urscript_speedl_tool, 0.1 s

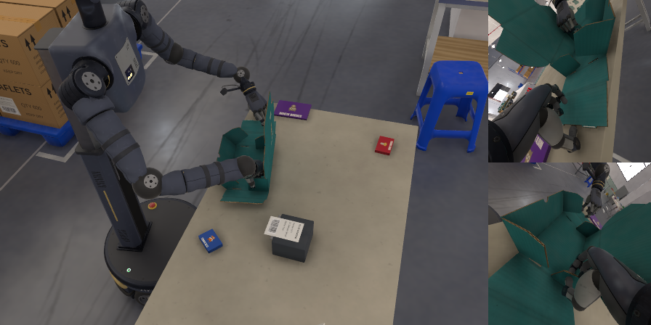R -43 1225 1106, 15 99 -2, 11 0 99, 0, tips 19 36 105, 19 50 107, 7 46 61, -10 43 56, -22 42 51. L -15 1258 1486, 24 96 -15, -35 23 91, 33, tips 14 -14 109, 15 -80 110, 6 -43 74, -10 -40 66, -22 -39 59. Base. Camera 1264, -5 71 70, 100 7 0

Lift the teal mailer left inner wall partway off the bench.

speedl(in_tool([0.000, 0.000, 0.000, 0.00, 0.00, 0.00]), a=5) # right
rq_move(254) # right
set_thumb([0.000, 0.000, 0.000]) # right
set_index([0.000, 0.000, 0.000]) # right
set_middle([0.000, 0.000, 0.000]) # right
set_ring([0.000, 0.000, 0.000]) # right
set_little([0.000, 0.000, 0.000]) # right
speedl(in_tool([0.010, -0.024, 0.000, 0.06, -0.01, 0.02]), a=5) # left
rq_move(166) # left
set_thumb([0.000, 0.000, 0.000]) # left
set_index([0.000, 0.000, 0.000]) # left
set_middle([0.000, 0.000, 0.000]) # left
set_ring([0.000, 0.000, 0.000]) # left
set_little([0.000, 0.000, 0.000]) # left
set_base([0.000, 0.000, 0.00])
